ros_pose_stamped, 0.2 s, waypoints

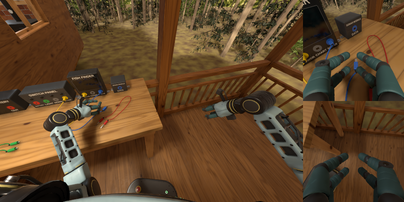R 479 -279 119, 44 24 -86, 47 -88 0, 20, tips 19 -18 131, 19 18 131, -19 18 131, -19 -18 131. L 503 371 85, 84 -21 -50, -31 -94 -13, 13, tips 19 14 131, 19 -15 131, -19 -14 131, -19 15 131. Base. Camera 131 5 566, 67 5 -74, 8 -100 0
right_pose: {position: {x: 0.4788, y: -0.2785, z: 0.1191}, orientation: {x: -0.937, y: -0.235, z: -0.252, w: 0.063}}
right_gripper: {position: 0.0198}
right_thumb: {thumb_x: 0.0186, thumb_y: -0.0180, thumb_z: 0.1312}
right_index: {index_x: 0.0186, index_y: 0.0180, index_z: 0.1312}
right_middle: {middle_x: -0.0186, middle_y: 0.0180, middle_z: 0.1312}
right_ring: {ring_x: -0.0186, ring_y: -0.0180, ring_z: 0.1309}
left_pose: {position: {x: 0.5031, y: 0.3713, z: 0.0850}, orientation: {x: 0.848, y: -0.171, z: 0.501, w: 0.023}}
left_gripper: {position: 0.0132}
left_thumb: {thumb_x: 0.0186, thumb_y: 0.0143, thumb_z: 0.1312}
left_index: {index_x: 0.0186, index_y: -0.0151, index_z: 0.1309}
left_middle: {middle_x: -0.0186, middle_y: -0.0145, middle_z: 0.1308}
left_ring: {ring_x: -0.0186, ring_y: 0.0145, ring_z: 0.1306}
base: {forward: 0.0000, left: 0.0000, turn_left: 0.000}

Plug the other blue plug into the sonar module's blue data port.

right_pose: {position: {x: 0.4788, y: -0.2785, z: 0.1191}, orientation: {x: -0.937, y: -0.235, z: -0.252, w: 0.062}}
right_gripper: {position: 0.0200}
right_thumb: {thumb_x: 0.0186, thumb_y: -0.0185, thumb_z: 0.1317}
right_index: {index_x: 0.0186, index_y: 0.0176, index_z: 0.1313}
right_middle: {middle_x: -0.0186, middle_y: 0.0176, middle_z: 0.1313}
right_ring: {ring_x: -0.0186, ring_y: -0.0177, ring_z: 0.1313}
left_pose: {position: {x: 0.4969, y: 0.3747, z: 0.0743}, orientation: {x: 0.829, y: -0.148, z: 0.534, w: 0.082}}
left_gripper: {position: 0.0131}
left_thumb: {thumb_x: 0.0186, thumb_y: 0.0144, thumb_z: 0.1312}
left_index: {index_x: 0.0186, index_y: -0.0152, index_z: 0.1309}
left_middle: {middle_x: -0.0186, middle_y: -0.0151, middle_z: 0.1308}
left_ring: {ring_x: -0.0186, ring_y: 0.0146, ring_z: 0.1303}
base: {forward: -0.0001, left: 0.0000, turn_left: 0.000}
